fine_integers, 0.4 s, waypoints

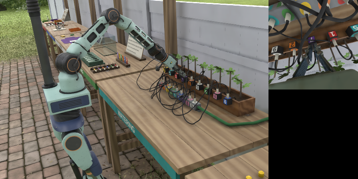R 776 89 978, 70 0 -72, 0 100 0, 10. Base. Camera -160 -1485 1595, 32 88 -36, 92 -38 -9
77612,8906,97772,13,23722,-55,1002,0,0,0

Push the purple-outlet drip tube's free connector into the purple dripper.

77708,8995,98064,2,23550,-71,2422,8,-2,1
